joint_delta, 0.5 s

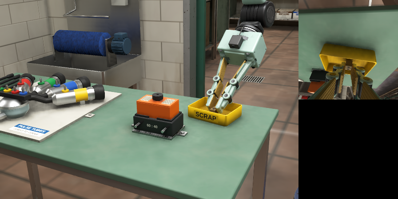R joints 51 48 138 -37 -54 -6, 599 -441 43, 74 -14 -66, 19 98 0, 17. Torso joints 163. Camera 1541 -139 424, -82 -46 -35, -47 88 -4

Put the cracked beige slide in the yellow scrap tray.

R499509499505495494483
